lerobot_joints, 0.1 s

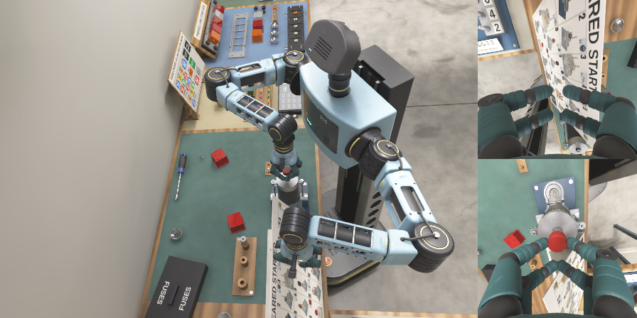R joints 98 14 -86 126 -86 88 150, 271 34 1034, 6 7 -100, -79 62 0, 22, tips 19 -19 130, 19 19 131, -19 6 126, -19 -6 126. L joints 111 78 -95 118 -79 101 1, 396 331 1081, 0 0 -100, 78 -63 0, 11, tips 19 14 109, 19 -14 109, -19 -13 109, -19 13 109. Torso joints 723. Base. Camera 571 689 2124, -14 -59 -80, -89 43 -16
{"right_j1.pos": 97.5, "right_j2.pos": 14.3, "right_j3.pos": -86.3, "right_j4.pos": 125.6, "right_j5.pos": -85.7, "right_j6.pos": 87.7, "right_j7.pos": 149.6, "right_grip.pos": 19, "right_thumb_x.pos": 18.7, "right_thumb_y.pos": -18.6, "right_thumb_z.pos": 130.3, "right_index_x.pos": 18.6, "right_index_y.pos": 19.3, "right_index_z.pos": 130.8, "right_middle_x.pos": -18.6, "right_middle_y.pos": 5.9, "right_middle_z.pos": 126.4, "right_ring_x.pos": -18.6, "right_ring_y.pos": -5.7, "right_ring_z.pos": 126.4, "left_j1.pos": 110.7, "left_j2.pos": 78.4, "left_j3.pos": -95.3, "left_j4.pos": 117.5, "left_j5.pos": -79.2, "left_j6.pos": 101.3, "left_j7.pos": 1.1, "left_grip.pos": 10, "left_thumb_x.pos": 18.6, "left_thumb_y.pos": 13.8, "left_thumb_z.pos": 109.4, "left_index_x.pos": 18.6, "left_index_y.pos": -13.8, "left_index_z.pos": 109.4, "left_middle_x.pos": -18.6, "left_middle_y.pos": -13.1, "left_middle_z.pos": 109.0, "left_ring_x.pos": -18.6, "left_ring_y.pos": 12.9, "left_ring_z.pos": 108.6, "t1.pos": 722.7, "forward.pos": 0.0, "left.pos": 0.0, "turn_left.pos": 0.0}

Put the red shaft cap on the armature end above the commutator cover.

{"right_j1.pos": 96.3, "right_j2.pos": 14.6, "right_j3.pos": -88.1, "right_j4.pos": 126.1, "right_j5.pos": -87.9, "right_j6.pos": 86.5, "right_j7.pos": 149.8, "right_grip.pos": 6, "right_thumb_x.pos": 18.7, "right_thumb_y.pos": -4.2, "right_thumb_z.pos": 124.5, "right_index_x.pos": 18.6, "right_index_y.pos": -4.5, "right_index_z.pos": 120.8, "right_middle_x.pos": -18.6, "right_middle_y.pos": -3.1, "right_middle_z.pos": 121.7, "right_ring_x.pos": -18.6, "right_ring_y.pos": 3.4, "right_ring_z.pos": 121.7, "left_j1.pos": 110.7, "left_j2.pos": 78.4, "left_j3.pos": -95.3, "left_j4.pos": 117.5, "left_j5.pos": -79.2, "left_j6.pos": 101.3, "left_j7.pos": 1.0, "left_grip.pos": 11, "left_thumb_x.pos": 18.6, "left_thumb_y.pos": 13.7, "left_thumb_z.pos": 109.4, "left_index_x.pos": 18.6, "left_index_y.pos": -14.2, "left_index_z.pos": 109.4, "left_middle_x.pos": -18.6, "left_middle_y.pos": -12.5, "left_middle_z.pos": 108.4, "left_ring_x.pos": -18.6, "left_ring_y.pos": 13.2, "left_ring_z.pos": 108.8, "t1.pos": 722.8, "forward.pos": -0.1, "left.pos": 0.0, "turn_left.pos": 0.0}
